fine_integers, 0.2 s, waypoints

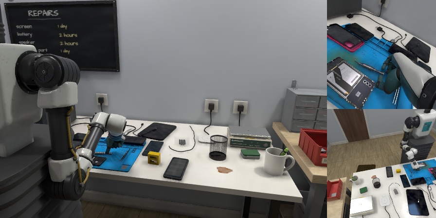R 367 -161 25, -5 30 -95, 99 15 0, 9, tips 17 30 106, 18 64 108, 7 43 74, -10 41 66, -21 39 60. Camera -560 -607 543, 94 18 -29, 19 -98 1
36681,-16109,2507,-18780,-21937,-2913,901,1727,2976,10635,1770,6410,10793,665,4345,7370,-972,4051,6601,-2142,3925,5990

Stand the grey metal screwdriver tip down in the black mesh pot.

37065,-15213,1337,-18551,-21672,-3251,1008,1723,2903,10703,1785,6462,10815,663,4360,7354,-981,4000,6582,-2124,3923,5996
